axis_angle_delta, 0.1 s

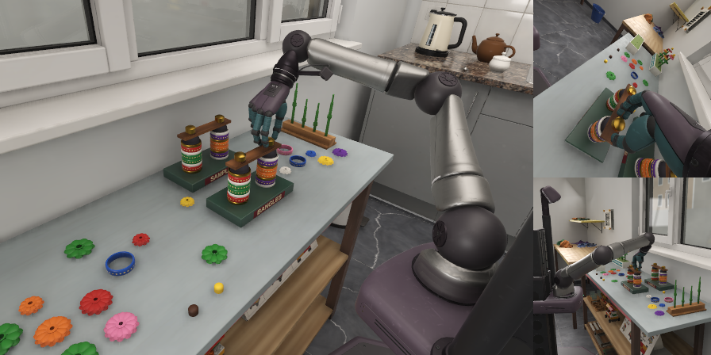R 524 140 162, 1 0 -100, -38 92 0, 36, tips 15 21 125, 24 72 125, 6 72 125, -10 41 65, -21 39 59. Base. Camera -120 596 536, 69 -49 -53, -54 -84 8

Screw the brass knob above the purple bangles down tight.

position: 0.0 0.0 -0.1; rotation: -0.02 0.04 1.00 19.0; gripper: 2.6; thumb: 0.1 0.7 -0.1; index: 0.0 -0.5 0.0; middle: 0.0 -0.5 0.0; ring: 0.0 0.0 0.0
base: 0.0 0.0 0.0
